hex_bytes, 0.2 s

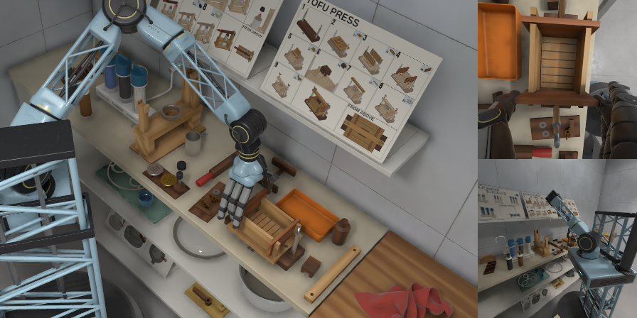R 152 1302 1141, 12 98 -13, -67 -1 -74, 135, tips 0 -81 177, 30 99 175, 0 77 179, -30 100 175. Camera 1422, 6 70 71, 100 -9 0

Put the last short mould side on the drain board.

7DC8018CC800800800363800800800800800800800800800800800800
